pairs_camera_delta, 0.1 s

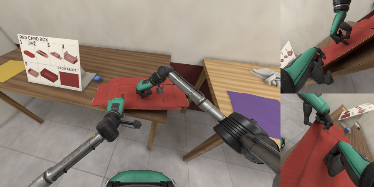R 15 23 638, 1 65 76, -98 -12 12, 0, tips 20 43 81, 18 43 123, 6 43 75, -10 40 66, -23 39 60. L -95 75 577, 0 26 97, 0 97 -26, 27, tips 16 -18 106, 16 -77 107, 6 -43 74, -10 -40 66, -21 -38 60. Base. Head 0 42. Camera 1306, 0 -66 -75

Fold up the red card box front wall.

R: position x=+4 y=-10 z=+19 rotation rx=-0.9 ry=+1.1 rz=-0.2 thumb thumb_x=+0 thumb_y=+1 thumb_z=+0 index index_x=+0 index_y=+1 index_z=+0 middle middle_x=+0 middle_y=+0 middle_z=+0 ring ring_x=+0 ring_y=+0 ring_z=+0 little little_x=+0 little_y=+0 little_z=+1 | L: position x=+0 y=+0 z=+2 rotation rx=-0.1 ry=+0.0 rz=+0.0 grip=-1 thumb thumb_x=+0 thumb_y=+0 thumb_z=+0 index index_x=+0 index_y=+0 index_z=+0 middle middle_x=+0 middle_y=+0 middle_z=+0 ring ring_x=+0 ring_y=+0 ring_z=+0 little little_x=+0 little_y=+0 little_z=+0 | base forward=+0 left=+0 turn_left=+0.0 | head pan=-0.1 tilt=+0.0
